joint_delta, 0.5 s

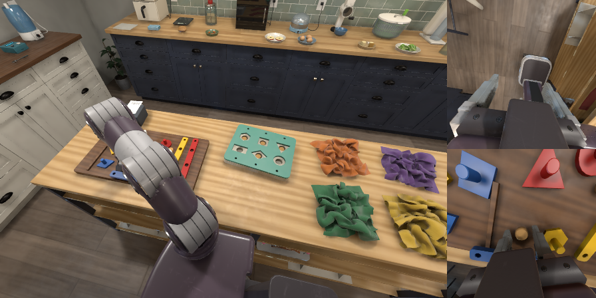R joints 33 41 25 77 -4 34 34, 447 -453 42, 3 -7 -100, -90 -44 1, 44. L joints 10 0 15 130 0 36 -10, 317 231 186, 0 0 -100, 0 -100 0, 94. Torso joints 722. Base. Head -78 51. Camera -42 -75 752, 13 -61 -78, -98 -21 0

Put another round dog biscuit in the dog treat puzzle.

R501490496504502512495478 B500500500
